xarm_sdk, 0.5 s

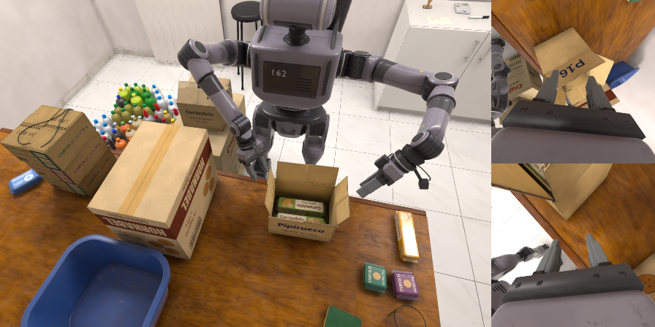R 495 -46 110, 24 36 -90, 85 -53 1, 49. L 560 308 225, 30 -55 -78, 82 -27 51, 53. Camera 1087 119 970, -57 -21 -79, -27 96 -6
right.set_servo_cartesian([494.7, -45.7, 109.7, 179.1, -25.6, 58.6])
right.set_gripper_position(439)
left.set_servo_cartesian([559.9, 308.2, 225.5, 146.6, 21.6, 58.0])
left.set_gripper_position(475)

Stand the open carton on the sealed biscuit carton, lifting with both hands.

right.set_servo_cartesian([563.5, -33.6, 94.3, 179.3, -26.6, 60.0])
left.set_servo_cartesian([573.1, 302.8, 131.4, 108.1, 25.6, 33.2])
